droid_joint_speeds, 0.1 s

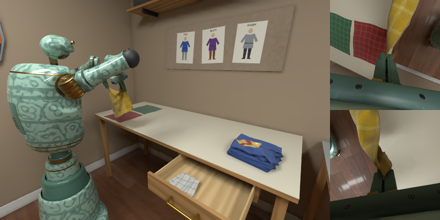R joints -52 142 80 124 124 -100 27, 432 -130 1135, 37 0 -93, 93 -3 37, 2. L joints 101 32 -70 122 133 -134 46, 434 109 1137, 36 -2 -93, -93 0 -36, 2. Torso joints 330. Base. Camera -221 -1088 1320, 72 63 -29, 66 -75 -1

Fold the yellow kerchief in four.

[0.03, 0.04, 0.00, 0.02, 0.02, -0.01, 0.05, 0.99, 0.01, 0.05, 0.01, 0.06, 0.01, 0.01, 0.01, 1.00, 0.000, 0.004, -0.002, 0.00]
